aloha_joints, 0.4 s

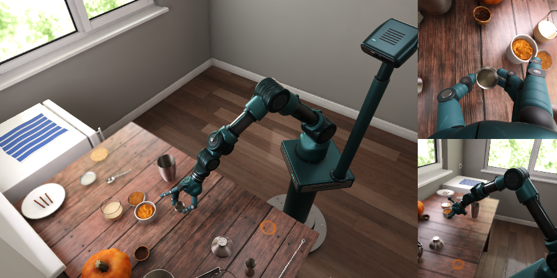R joints -21 40 92 -6 8 69, 733 307 908, 56 32 -76, 65 -74 17, 38, tips 0 -30 144, 35 84 143, 12 26 146, -12 25 146, -35 84 142. Camera 636 1002 1988, -5 -71 -71, -99 11 -4
[-0.364, 0.705, 1.601, -0.100, 0.137, 1.207, 0.30, 0.000, -0.030, 0.144, 0.035, 0.084, 0.143, 0.012, 0.026, 0.146, -0.012, 0.025, 0.146, -0.035, 0.084, 0.142]

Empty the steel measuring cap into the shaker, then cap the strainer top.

[-0.224, 0.648, 1.502, -0.176, 0.404, 0.997, 0.18, 0.000, -0.024, 0.143, 0.035, 0.088, 0.140, 0.012, 0.020, 0.145, -0.012, 0.021, 0.146, -0.035, 0.079, 0.145]
